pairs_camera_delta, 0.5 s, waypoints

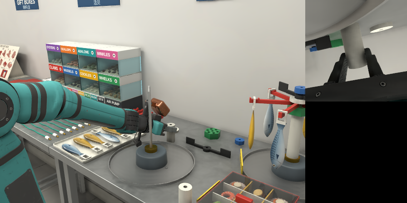R 74 110 1170, 75 17 64, -60 -23 77, 34. Base. Camera 528, -3 -95 -31

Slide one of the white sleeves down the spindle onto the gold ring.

position x=-15 y=-53 z=-28 rotation rx=+0.6 ry=+1.8 rz=-0.5 grip=-10
